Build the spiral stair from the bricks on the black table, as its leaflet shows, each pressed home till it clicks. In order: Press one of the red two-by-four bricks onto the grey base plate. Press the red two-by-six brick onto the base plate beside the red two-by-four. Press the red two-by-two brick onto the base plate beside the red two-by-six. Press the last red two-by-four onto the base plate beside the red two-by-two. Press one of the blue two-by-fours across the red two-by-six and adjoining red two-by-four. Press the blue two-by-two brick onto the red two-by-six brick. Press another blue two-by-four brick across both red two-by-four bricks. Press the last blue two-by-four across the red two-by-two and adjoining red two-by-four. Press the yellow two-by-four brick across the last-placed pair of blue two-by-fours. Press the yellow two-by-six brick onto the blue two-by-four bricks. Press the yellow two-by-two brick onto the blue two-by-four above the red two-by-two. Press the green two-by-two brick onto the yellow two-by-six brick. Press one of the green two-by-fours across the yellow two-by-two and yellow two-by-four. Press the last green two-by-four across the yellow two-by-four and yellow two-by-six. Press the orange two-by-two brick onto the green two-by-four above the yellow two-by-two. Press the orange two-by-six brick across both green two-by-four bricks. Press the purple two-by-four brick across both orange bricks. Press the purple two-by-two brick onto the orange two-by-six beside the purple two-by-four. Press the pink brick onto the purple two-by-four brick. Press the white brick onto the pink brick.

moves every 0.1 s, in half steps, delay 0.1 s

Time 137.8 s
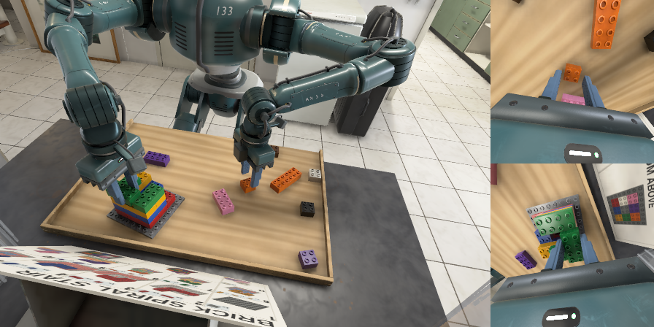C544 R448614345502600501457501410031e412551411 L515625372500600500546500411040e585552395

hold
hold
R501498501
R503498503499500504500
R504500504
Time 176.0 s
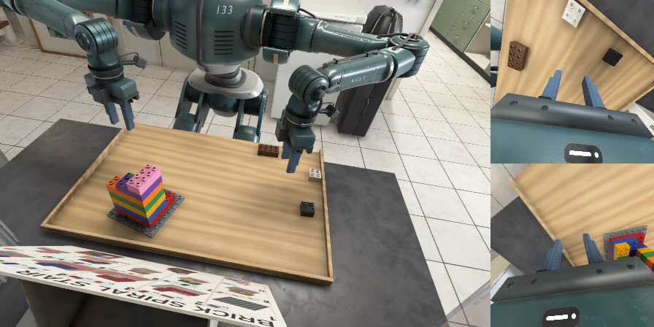C544 R431607396500600500590500457041e370543438 L541615377500600499510500401040e605556417

L584528532501530499500
L562526525501524499500
L543524517500516500500
L521520507500508500500
L507514501
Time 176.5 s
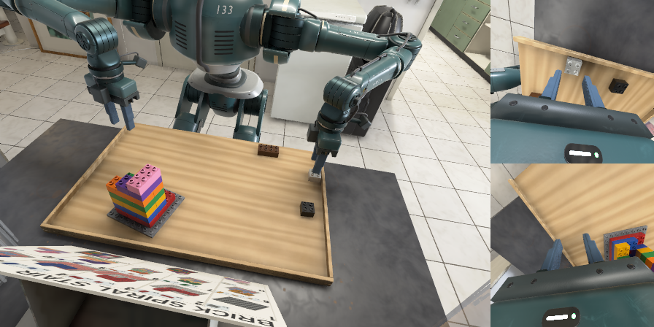C544 R431607396500600500590500457041e370543438 L561623384500600500485500401040e614562438

L500508500
hold
hold
hold
L500516497
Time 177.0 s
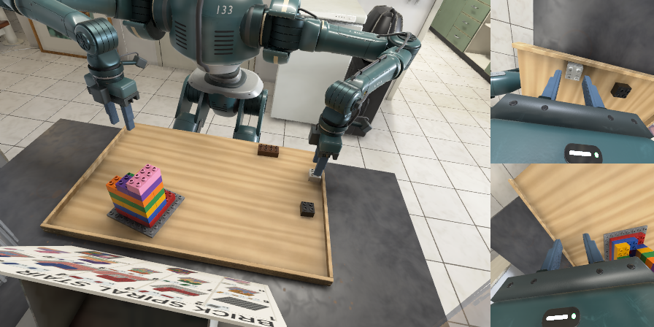C544 R431607396500600500590500457041e370543438 L562625385500600500485500401040e614562439

L500534497
L501536499
L501528499500500500477
L500516500
L500506500
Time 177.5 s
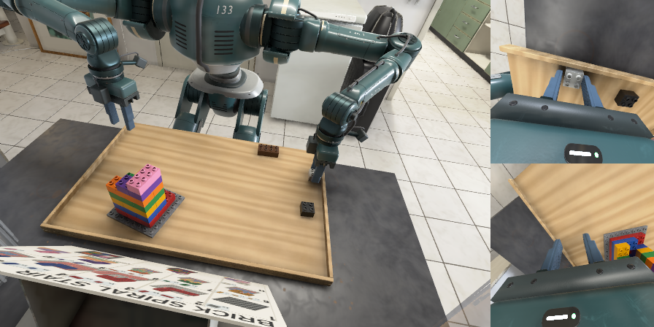C544 R431607396500600500590500457041e370543438 L562632384500600500484500401033e614562437

hold
L500500500
L500492500
L494482497
L466472489500502500500
L436466479500504500500
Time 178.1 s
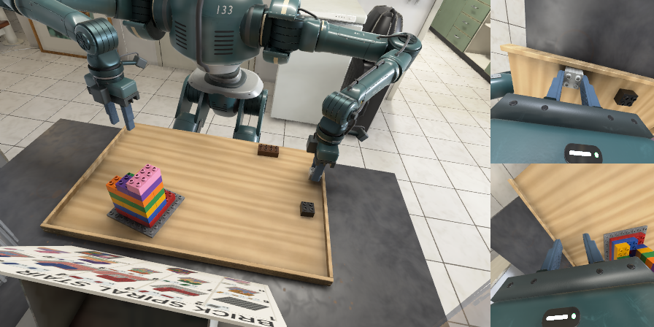C544 R431607396500600500590500457041e370543438 L562630384500600500485500401030e614562437

L415462469500508500500
Re500500500 L402458465500508500500e453472400
L398456464500508500500e443466399
L398454464500508500500e432462404
L397458465501510501500
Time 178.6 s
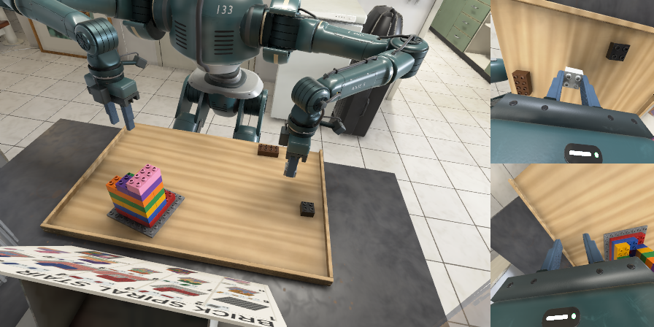C544 R431606396500600500590500457041e370543438 L539619376501600500478500402030e603556414

L398456464499508501500
L398454464499508501500
L398456464500508500500
L398456464500508500500
L398456464499510501500e406472455
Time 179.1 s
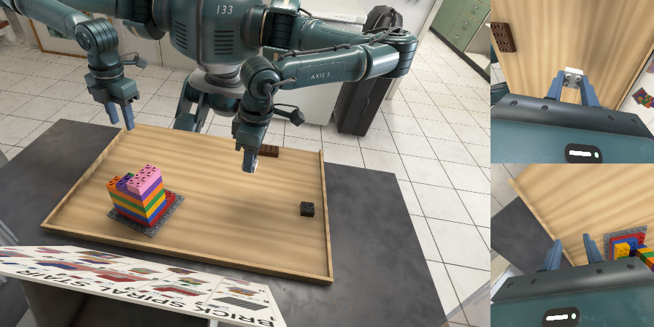C544 R431607396500600500590500457041e370543438 L510607367501600501471501404030e581548393

L398456464499510501500e402472462
L398456464499508501500e398476469
L398456464499508501500e394480477
L399456465499508501500e394482485
L408462468499508501500
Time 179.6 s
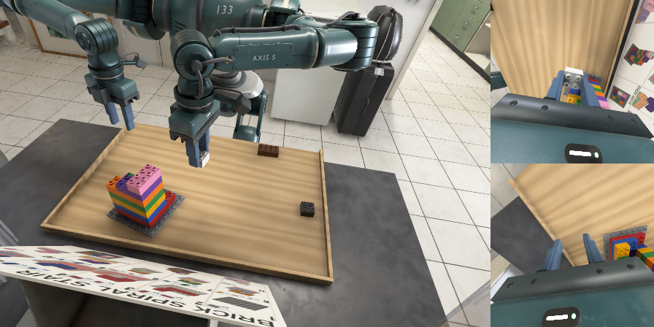C544 R431607396500600500590500457041e370543438 L482595357500600501463501407030e553541383

L418474472497508500500
L438498478
L457516483500502500500
L479520490500502500500
L494516497
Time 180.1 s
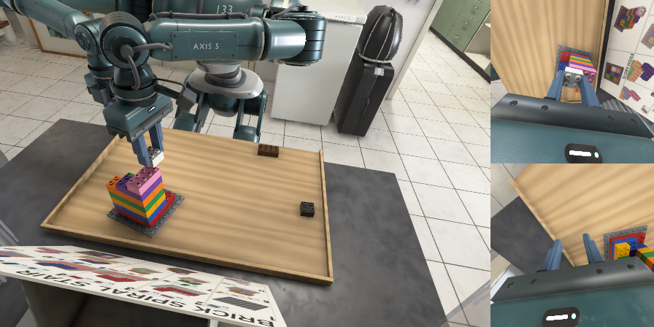C544 R431607396500600500590500457041e370543438 L462591351500600501458501409030e530541382

L501508499
hold
hold
hold
L497508500500498500500
L493514499
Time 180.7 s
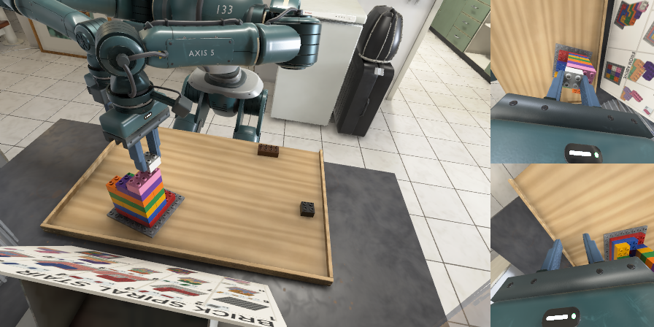C544 R431607396500600500590500457041e370543438 L461593350500600500457500410030e530542382

L493514499
L497510500
L500506500
L500506500
L500508500
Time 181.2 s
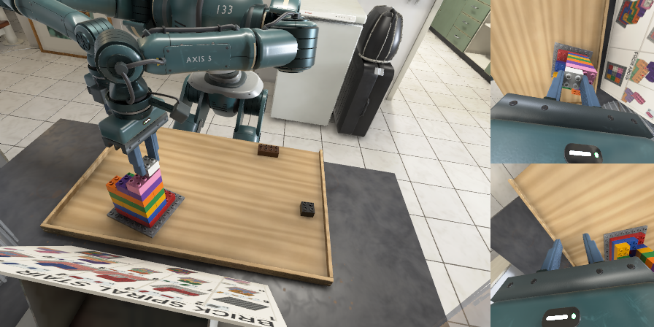C544 R431607396500600500590500457041e370543438 L460596350500600500458500409030e529543382

L501514501
L501520501
L501524501501500499500
hold
hold
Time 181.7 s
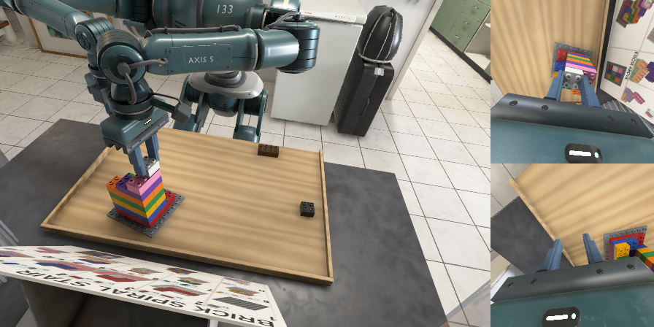C544 R431606396500600500590500457041e370543438 L460596350499600500458500409030e529544381

L500512500e496496501
L500502500
L499498501
L499498501499500499500
L499500501
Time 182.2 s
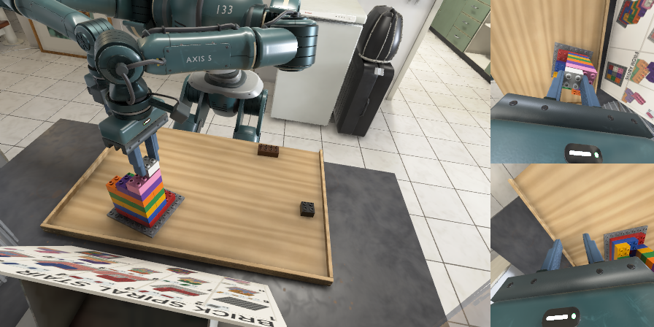C544 R431607396500600500590500457041e370543438 L460596350500600501458501409030e528543382

L500504500
L500510500
L501512501
L501518501501500499500
L501522501
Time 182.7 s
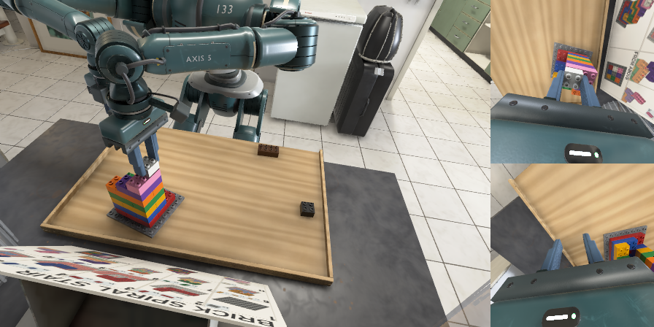C544 R431606396500600500590500457041e370543438 L460596350500600499458500409030e529543382

L501520501
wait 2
L501510501
L500504500500500500510
L500502500
hold
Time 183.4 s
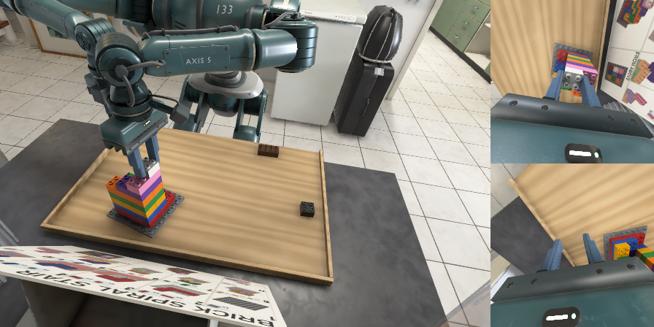C544 R431607396500600500590500457041e370543438 L460597350501600500458500409037e528543382

hold
L500496500
L500478500
L501460504501500501500
L514460523
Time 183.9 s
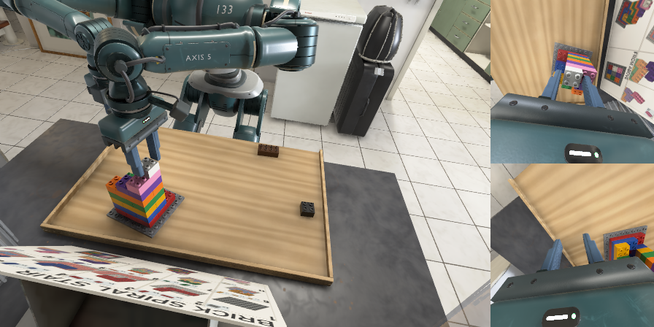C544 R431607396500600500590500457041e370543438 L460594350501600500458500409040e528543382

L533468544
L546472559e565470505
L550470566
L551470570
L551472570
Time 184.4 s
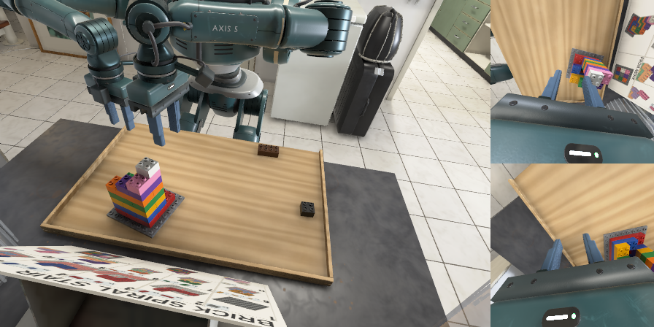C544 R431607396500600500590500457041e370543438 L470585364500600500458500409040e542536383

L547480566
L541490558
L533504544
L521514530e524498507
L510512515
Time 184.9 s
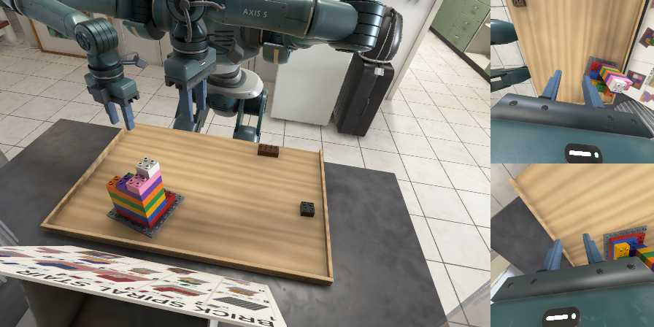C544 R431607396500600500590500457041e370543438 L481582379500600500458500409040e556534386

hold
hold
hold
hold
hold
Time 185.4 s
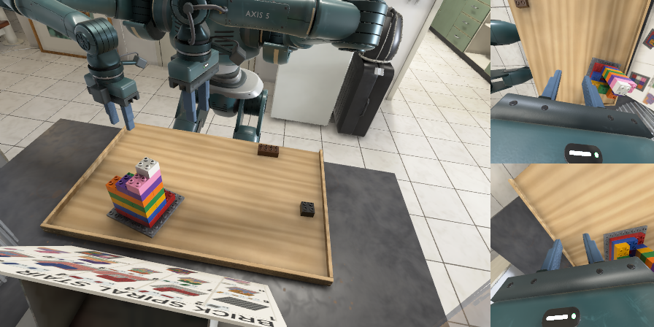C544 R431607396500600500590500457041e370543438 L482583380500600500458500409040e557534386

hold
hold
hold
hold
hold
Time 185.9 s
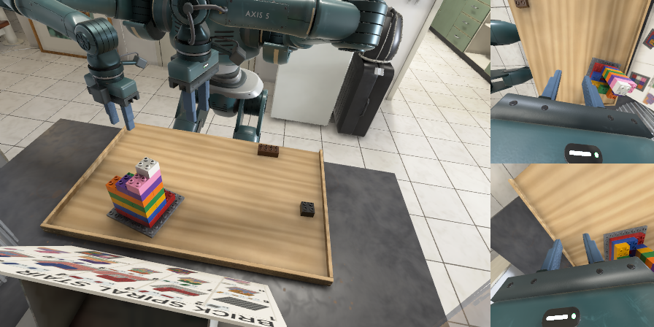C544 R431607396500600500590500457041e370543438 L482583380500600500458500409040e557534386

done
